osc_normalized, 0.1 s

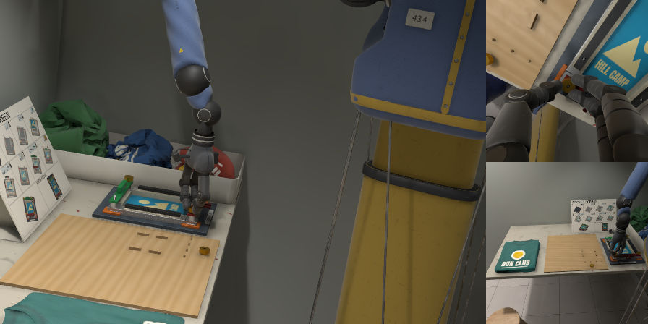R 188 -554 72, 0 0 -100, -68 -73 0, 12, tips 0 -19 176, 15 16 178, -15 15 177. Camera 2032 233 803, -90 -33 -28, -38 92 15

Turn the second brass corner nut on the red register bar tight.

[0.004, -0.001, 0.000, 0.000, 0.001, -0.280, 1.00, 0.000, 0.000, 0.000, 0.000, 0.000, 0.000, 0.000, 0.000, 0.000]
